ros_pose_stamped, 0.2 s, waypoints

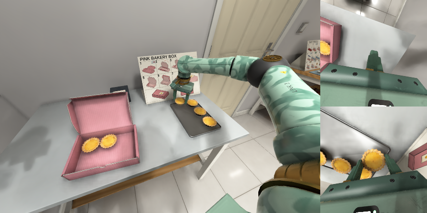R 591 -390 68, 1 0 -100, 86 52 0, 62. L 499 328 123, 0 -1 -100, 9 100 -1, 0. Base. Head -28 40. Camera 189 -40 454, 68 -36 -64, -47 -88 0
right_pose: {position: {x: 0.5906, y: -0.3898, z: 0.0677}, orientation: {x: 0.492, y: 0.871, z: 0.000, w: 0.004}}
right_gripper: {position: 0.0620}
left_pose: {position: {x: 0.4994, y: 0.3283, z: 0.1226}, orientation: {x: -0.044, y: -0.999, z: 0.003, w: 0.001}}
left_gripper: {position: 0.0000}
base: {forward: 0.0000, left: 0.0000, turn_left: 0.000}
head: {pan: -0.486, tilt: 0.699}

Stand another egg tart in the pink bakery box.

right_pose: {position: {x: 0.5891, y: -0.3853, z: 0.1201}, orientation: {x: 0.492, y: 0.871, z: 0.000, w: 0.003}}
right_gripper: {position: 0.0605}
left_pose: {position: {x: 0.4994, y: 0.3284, z: 0.1225}, orientation: {x: -0.044, y: -0.999, z: 0.003, w: 0.001}}
left_gripper: {position: 0.0004}
base: {forward: 0.0000, left: -0.0001, turn_left: 0.000}
